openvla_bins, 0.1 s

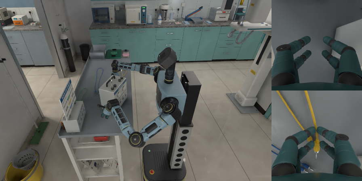R -223 -100 1840, -6 76 65, 79 44 -44, 0, tips 19 -8 132, 19 7 131, -19 13 130, -19 -12 130. L -251 185 1360, -42 41 81, 15 -85 50, 25, tips 19 21 131, 19 -21 131, -19 -21 131, -19 20 132. Base. Camera 1928, -1 -80 -60

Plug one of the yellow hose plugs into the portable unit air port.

131 126 123 128 141 150 1 128 128 128 128 128 128 128 128 128 128 128 128 128 128 128 128 128 128 57 128 128 128 128 128 128 128 128 128 128 128 128 128 128 128
